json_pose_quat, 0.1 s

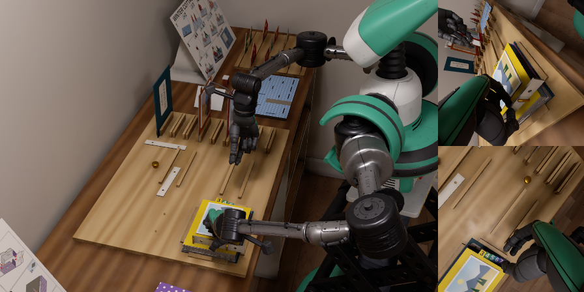R 388 183 946, -18 68 -71, 18 -69 -70, 15, tips 15 32 124, 24 61 125, 7 62 126, -10 40 66, -21 39 60. L 318 415 856, 44 13 -89, -27 96 1, 0, tips 18 -38 105, 19 -54 107, 7 -45 63, -10 -43 56, -22 -42 51. Base. Camera -208 1284 1923, 41 -69 -60, -86 -51 0
{"right": {"position": [0.388, 0.183, 0.946], "rotation": [0.376, -0.917, -0.121, 0.050], "gripper": 0.015, "thumb": [0.015, 0.032, 0.124], "index": [0.024, 0.061, 0.125], "middle": [0.007, 0.062, 0.126], "ring": [-0.010, 0.040, 0.066], "little": [-0.021, 0.039, 0.060]}, "left": {"position": [0.318, 0.415, 0.856], "rotation": [0.232, -0.134, 0.963, 0.036], "gripper": 0.000, "thumb": [0.018, -0.038, 0.105], "index": [0.019, -0.054, 0.107], "middle": [0.007, -0.045, 0.063], "ring": [-0.010, -0.043, 0.056], "little": [-0.022, -0.042, 0.051]}, "base": [0.000, 0.000, 0.000]}

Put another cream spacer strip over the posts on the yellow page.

{"right": {"position": [0.390, 0.181, 0.950], "rotation": [0.374, -0.915, -0.141, 0.048], "middle": [0.007, 0.062, 0.125]}, "left": {"position": [0.318, 0.415, 0.861], "thumb": [0.018, -0.038, 0.104], "index": [0.019, -0.054, 0.106], "little": [-0.021, -0.042, 0.051]}}
